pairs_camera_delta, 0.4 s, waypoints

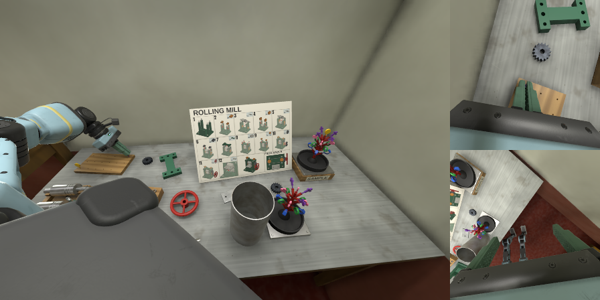R 462 30 175, 0 75 66, 81 39 -44, 110. L -468 12 714, 46 65 61, 8 65 -75, 3. Base. Head 36 41. Camera 522, 0 -75 -66

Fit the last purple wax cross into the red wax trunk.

R: position x=+0 y=+0 z=+0 | L: position x=+8 y=-53 z=-55 rotation rx=+0.0 ry=+1.5 rz=+2.0 grip=-3 | base forward=+0 left=+0 turn_left=+0.0
